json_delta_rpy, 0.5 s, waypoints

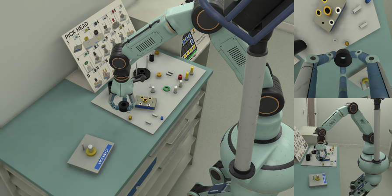R 415 285 91, 1 -1 -100, -61 79 -1, 38, tips 0 -27 146, 23 14 146, -23 14 146. Base. Camera -285 889 1041, 49 -52 -70, -72 -69 1

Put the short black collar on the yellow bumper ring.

{"arm": {"position": {"x": -40.8, "y": 200.9, "z": 11.4}, "rotation": {"roll": 0.7, "pitch": 0.4, "yaw": -0.4}, "grip": 0.16, "thumb": {"thumb_x": 0.0, "thumb_y": 15.7, "thumb_z": -6.0}, "index": {"index_x": -20.0, "index_y": -13.0, "index_z": -11.0}, "middle": {"middle_x": 19.8, "middle_y": -10.9, "middle_z": -9.0}}, "base": {"forward": 0.1, "left": -0.2, "turn_left": 0.0}}
